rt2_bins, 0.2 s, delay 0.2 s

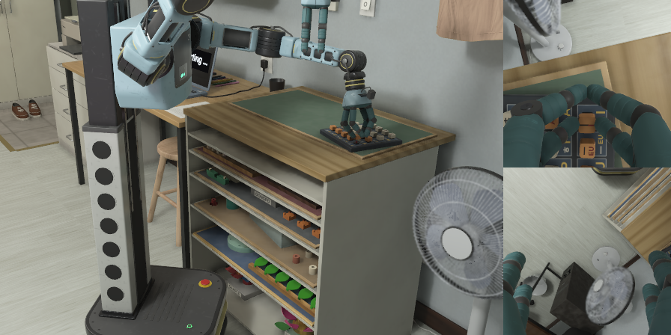R 493 -241 397, 0 0 -100, 0 100 0, 112, tips 19 -66 131, 19 66 131, -19 66 131, -19 -66 131. L 641 92 64, 18 -29 -94, -86 -51 0, 0, tips 19 6 130, 19 -7 130, -19 -15 131, -19 15 131. Base. Camera 524 -1575 636, -12 91 -39, 99 13 1

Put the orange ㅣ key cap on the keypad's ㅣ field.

0 128 128 128 128 128 128 0 128 128 128 128 128 128 128 128 128 128 128 128 128 128 126 128 128 128 255 128 128 128 128 128 128 128 128 128 128 128 128 128 128 128
